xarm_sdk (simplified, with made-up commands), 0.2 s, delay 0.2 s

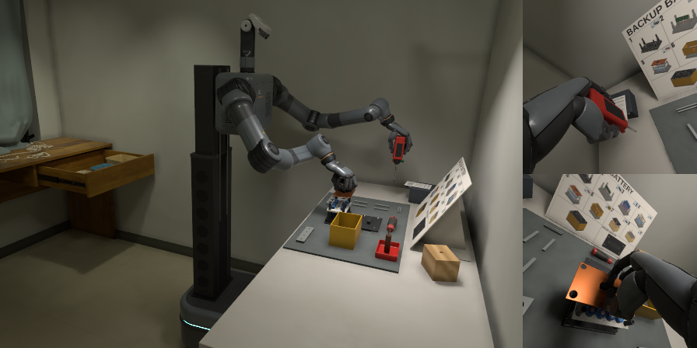R 502 -50 118, 9 -1 -100, 95 -30 9, 0, tips 17 35 107, 25 56 109, 6 45 63, -14 43 56. L 694 284 244, 1 2 -100, -99 -16 -2, 36, tips 13 -21 123, 26 -72 125, 6 -74 125, -14 -67 121. Base. Camera 654 -1564 613, -31 91 -28, 94 33 3
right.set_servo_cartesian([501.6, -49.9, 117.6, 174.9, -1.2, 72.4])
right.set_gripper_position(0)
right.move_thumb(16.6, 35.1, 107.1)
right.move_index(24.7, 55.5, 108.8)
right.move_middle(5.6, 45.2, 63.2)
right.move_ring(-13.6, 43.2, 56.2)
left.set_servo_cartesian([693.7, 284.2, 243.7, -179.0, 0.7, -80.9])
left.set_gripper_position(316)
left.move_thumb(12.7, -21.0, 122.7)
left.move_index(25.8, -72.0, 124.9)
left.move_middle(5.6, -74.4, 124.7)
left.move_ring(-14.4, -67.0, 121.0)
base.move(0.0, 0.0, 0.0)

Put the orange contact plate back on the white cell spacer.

right.set_servo_cartesian([491.0, -78.9, 102.8, 174.8, -1.2, 71.8])
right.set_gripper_position(3)
right.move_thumb(19.5, 49.4, 99.5)
right.move_index(23.7, 40.5, 98.5)
right.move_middle(5.6, 45.2, 63.1)
right.move_ring(-13.4, 43.3, 56.2)
left.set_servo_cartesian([693.1, 284.1, 245.0, -179.0, 0.8, -80.8])
left.set_gripper_position(185)
left.move_thumb(18.3, -52.9, 112.8)
left.move_index(23.9, -52.5, 119.6)
left.move_middle(5.6, -61.3, 120.6)
left.move_ring(-14.6, -66.8, 121.0)
